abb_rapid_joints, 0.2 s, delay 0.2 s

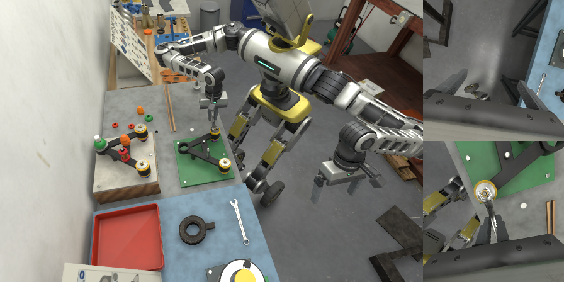R joints 71 38 -80 137 -102 99 41, 273 -104 96, 0 1 -100, 82 -58 0, 12. L joints 133 98 -113 129 -98 109 -92, 303 434 208, 13 22 -97, 87 -50 0, 110. Torso joints 324. Base. Camera 793 411 836, -45 -44 -78, -73 68 3
T_ROB_R: MoveAbsJ [71.5,38.5,-80.0,136.9,-101.5,98.5,41.4], vmax, fine, tool0;
T_ROB_R: g_MoveTo 12.2;
T_ROB_L: MoveAbsJ [132.9,98.3,-113.1,128.7,-97.7,108.8,-92.1], vmax, fine, tool0;
T_ROB_L: g_MoveTo 110.0;
Set_torso [323.5];
Set_base [0.0,0.0,0.0];

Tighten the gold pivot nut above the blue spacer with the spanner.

T_ROB_R: MoveAbsJ [71.8,42.2,-79.0,139.6,-100.1,98.8,39.7], vmax, fine, tool0;
T_ROB_R: g_MoveTo 0.0;
Set_base [0.1,-0.1,0.0];
